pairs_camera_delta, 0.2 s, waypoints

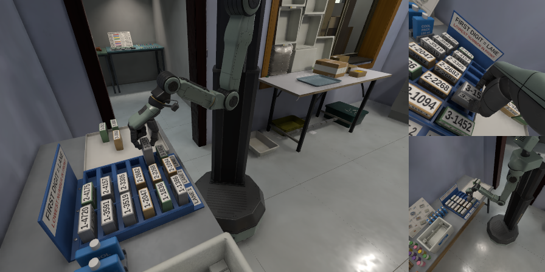R -237 33 791, -1 84 54, -90 23 -37, 16, tips 20 32 148, 21 80 150, 8 54 75, -13 52 68. Base. Camera 587, -1 -84 -54

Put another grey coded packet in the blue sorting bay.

position x=+0 y=+12 z=+8 rotation rx=+0.0 ry=+0.4 rz=+0.3 grip=-15 thumb thumb_x=+1 thumb_y=+13 thumb_z=-3 index index_x=+2 index_y=-13 index_z=-4 middle middle_x=+0 middle_y=+0 middle_z=+0 ring ring_x=+0 ring_y=+0 ring_z=+0 | base forward=+0 left=+0 turn_left=+0.0
